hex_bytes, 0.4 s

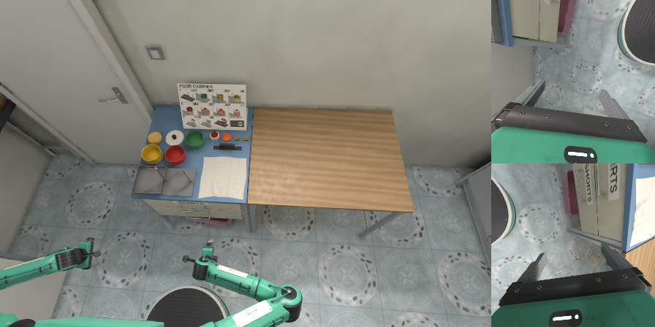R -234 1367 197, 2 89 45, 6 -45 89, 110. L -793 1321 204, 1 95 31, -5 31 -95, 110. Base. Camera 1625, -4 89 45, 100 5 0

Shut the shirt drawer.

done
